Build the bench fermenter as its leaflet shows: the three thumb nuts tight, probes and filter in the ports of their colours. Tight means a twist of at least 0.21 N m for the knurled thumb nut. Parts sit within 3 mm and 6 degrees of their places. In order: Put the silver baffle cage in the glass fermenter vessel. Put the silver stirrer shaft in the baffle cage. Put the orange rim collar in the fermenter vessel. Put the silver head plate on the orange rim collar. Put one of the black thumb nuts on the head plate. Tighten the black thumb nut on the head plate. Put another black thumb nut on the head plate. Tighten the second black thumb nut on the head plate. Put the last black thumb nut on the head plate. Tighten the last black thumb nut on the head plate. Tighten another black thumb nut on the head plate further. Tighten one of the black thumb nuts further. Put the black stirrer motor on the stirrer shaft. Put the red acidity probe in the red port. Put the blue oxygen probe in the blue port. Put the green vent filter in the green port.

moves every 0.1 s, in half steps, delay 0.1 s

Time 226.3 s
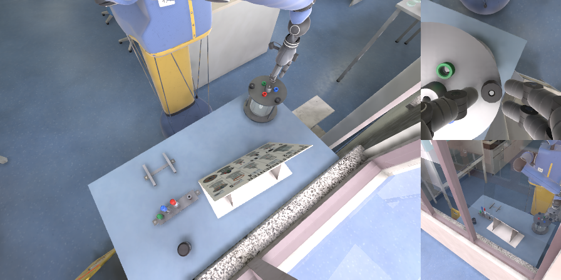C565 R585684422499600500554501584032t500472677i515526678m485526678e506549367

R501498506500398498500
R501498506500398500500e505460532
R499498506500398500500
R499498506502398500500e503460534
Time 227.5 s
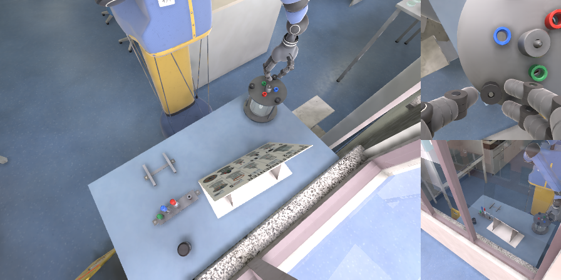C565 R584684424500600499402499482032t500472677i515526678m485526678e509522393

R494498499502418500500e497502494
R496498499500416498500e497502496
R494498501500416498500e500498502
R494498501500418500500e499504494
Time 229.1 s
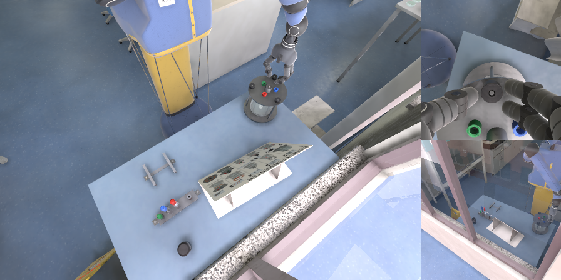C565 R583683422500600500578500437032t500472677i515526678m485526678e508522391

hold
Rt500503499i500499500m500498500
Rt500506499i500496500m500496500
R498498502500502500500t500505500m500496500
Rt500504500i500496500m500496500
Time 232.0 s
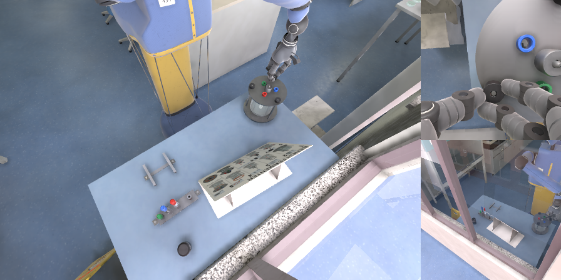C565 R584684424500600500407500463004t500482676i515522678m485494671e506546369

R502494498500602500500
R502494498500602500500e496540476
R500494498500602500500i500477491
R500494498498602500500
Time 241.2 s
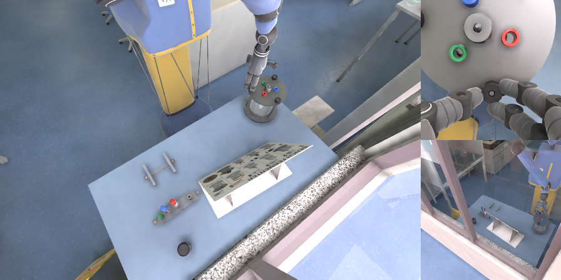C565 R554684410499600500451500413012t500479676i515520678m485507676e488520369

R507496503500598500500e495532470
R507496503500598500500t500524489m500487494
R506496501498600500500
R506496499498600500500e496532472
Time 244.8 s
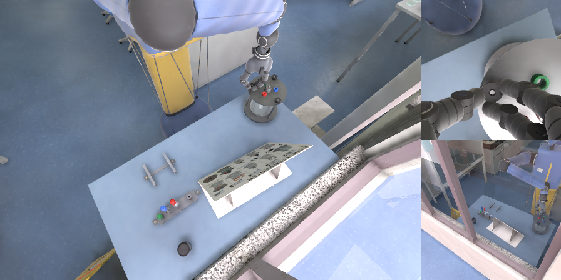C565 R554684407500600500599500513007t500481675i515520678m485500675e481557342

R501496508500556500500i500474488m500501500
R501496508500542500500t500523489i500476490
hold
R505496507500506500500
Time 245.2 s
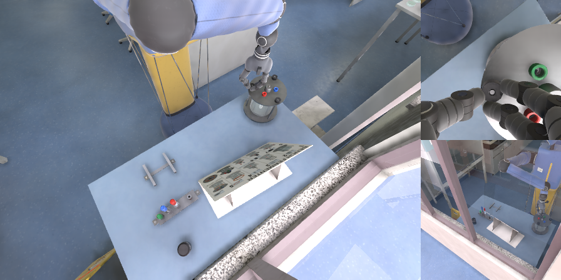C565 R554684407500600500599500488007t500481675i515520678m485501675e480558341

hold
R503496508500508500500
R503496508500532500500
R503496508500554502500
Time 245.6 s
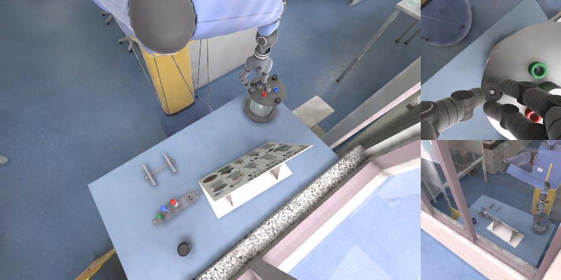C565 R554684407500600500599500486007t500481675i515521678m485501675e480558341

R503496508500542500500e499512496
R505496505500520500500e498502498
hold
Ri500474489m500500501
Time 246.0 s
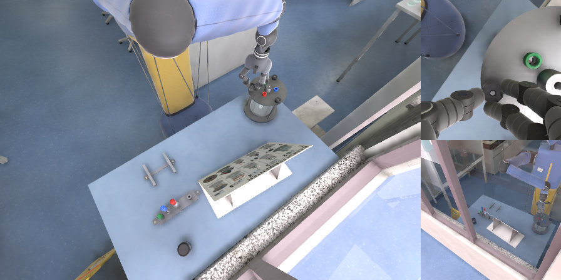C565 R553684407500600500592500462008t500481675i515521678m485502675e480560340

Rt500518492i500480492
R505498503500500500500t500506498i500493498m500500501
R505498503500498500500t500499500i500501500m500501500
Rt500498500i500502500m500503500
R505494505t500498500i500503500m500505500
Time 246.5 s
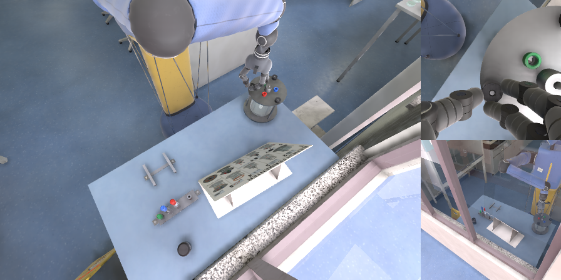C565 R553684407500600500593500462011t500479676i515522678m485501675e480560340

R503480506t500497500i500504500m500506501
R503462506500494500500t500492500i500508500m500522502
R508452501500472500500t500491500i500504500m500528502
R511454494498446500500t500496500i500501500m500519502e491458509
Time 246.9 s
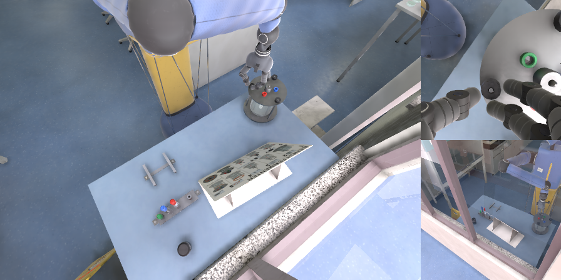C565 R554680407500600500593500463021t500474676i515526678m485509676e479557341

R515468492500426500500t500501500e496458515
R519478491500414500500m500501501e498464514
R519484489500410500500e500472512
R519486489500410500500e500472512
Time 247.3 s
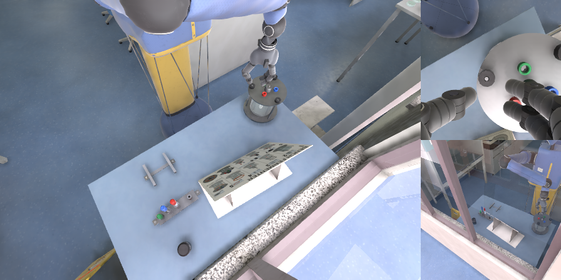C565 R557673405500600500599500513035t500471676i515528678m485528678e479548344

R519488489500410498500e502472516
R519490491500406498500e502472516
R519492491500406500500e504474516
R521494489500406500500e507474519
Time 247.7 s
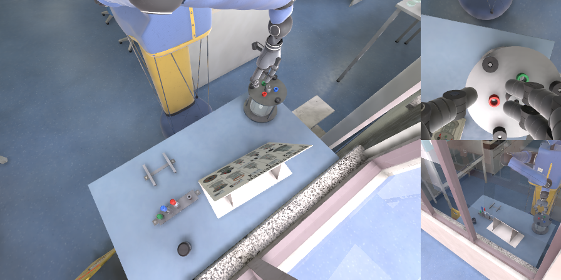C565 R561671403500600500568500573034t500471676i515528678m485527678e479542347

R519494489500406498500e507474519
R519494489500406498500e505472519
R519494489500406498500e510474523
R519498489500406498500e510476525
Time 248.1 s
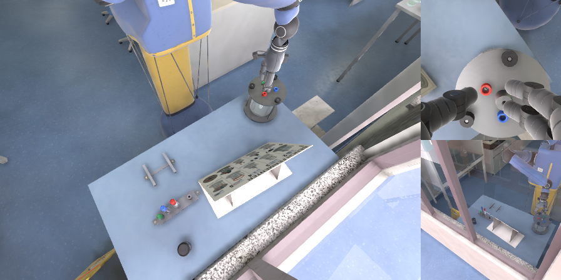C565 R565670399500600500505500600034t500471676i515528678m485527678e481535352

R521498491500404498500
R521498491500404498500
R519498489498406500500e514474528
R519500489498406500500e517472532
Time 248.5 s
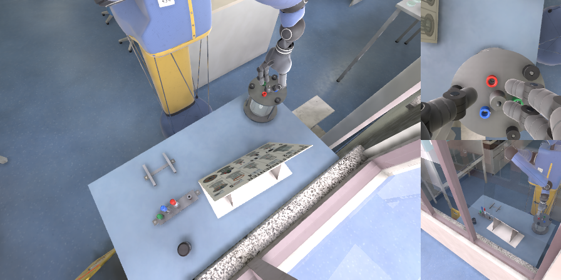C565 R569670397500600501438499579034t500471676i515528678m485527678e483529357

R521500491500404498500e515474532
R519502489502402498500e515476532
R518502487500402498500
R521504489500402498500
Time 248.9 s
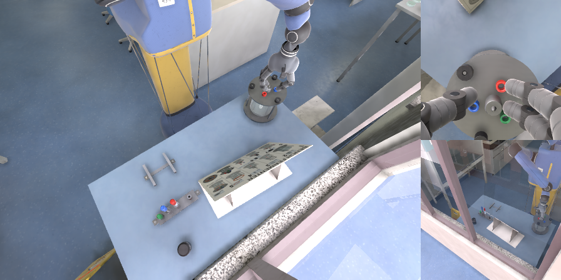C565 R573670394499600500402499518034t500471676i515528678m485527678e486523365

R521508491500400500500
R521508489500400500500e524482541
R521510489500402498500e525484543
R517514489500406498500e526490539
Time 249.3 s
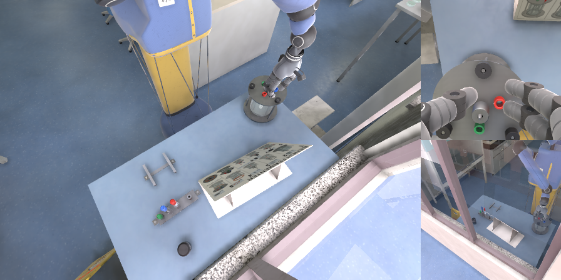C565 R578672390499600500415499447034t500471676i515527678m485527678e491518374

R515522490500414500500
R513530492500436498500e523522503
R508536497502462498500e514542472
R502536500e508552456
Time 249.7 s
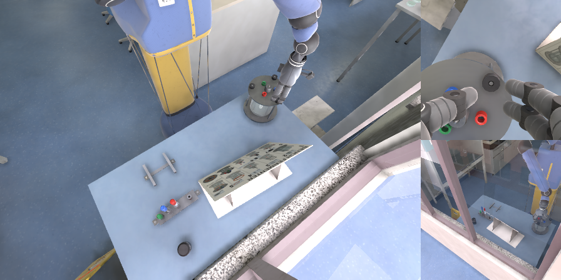C565 R581678388499600500464500407034t500471676i515527678m485527678e497520378

R500530502500496500500e504550459
R498516502e502534473
hold
hold
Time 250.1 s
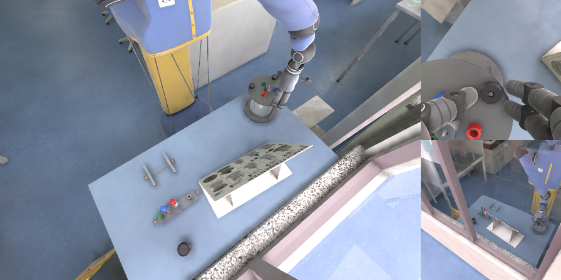C565 R582684387499600501468500405034t500471676i515527678m485527678e497526373

hold
hold
Ri500499500
R502500502t500504500i500495500m500495500e502514490
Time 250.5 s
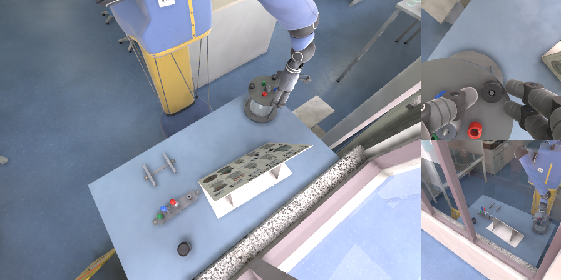C565 R582683388499600500468500405034t500471676i515527678m485527678e497526373

R502500502500502500500e499520482
Rt500504500i500495500m500495500e497522478
Rt500504500i500494500m500495500e497522478
Rt500504500i500495500m500495500e497522478
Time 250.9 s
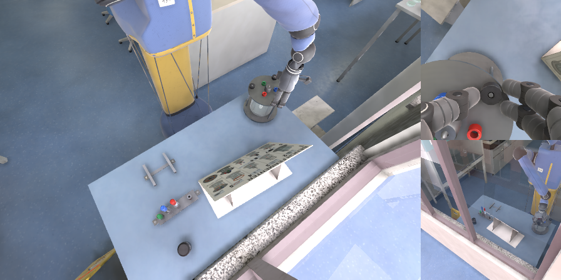C565 R582684387499600500467500405026t500475676i515523678m485523678e496529370

R501498504498502500500t500499500i500494500m500495500e497522480
Ri500499500m500495500e497522482
R501498504500502500500m500495500
R501498504m500495500e498514488
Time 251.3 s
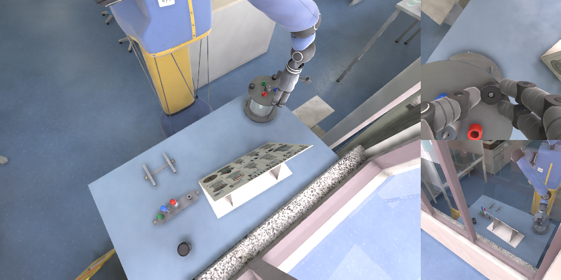C565 R582684387500600500466500406021t500475676i515519679m485517678e495533365

Rm500495500
R500498502500502500500m500495500
R501498504m500495500
R501498504500506500500m500494499
